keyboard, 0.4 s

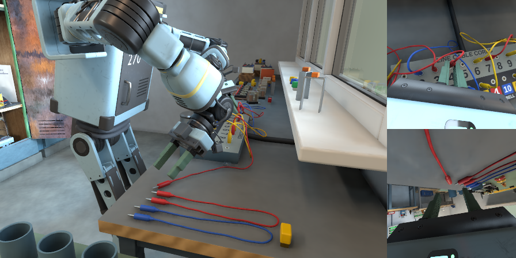R -63 299 589, -60 63 -49, 63 0 -78, 52. L 168 259 1004, 51 77 -39, -63 1 -78, 11. Base. Camera 347, 1 32 95, 100 -2 0

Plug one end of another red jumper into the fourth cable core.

L> f8 s1 x11
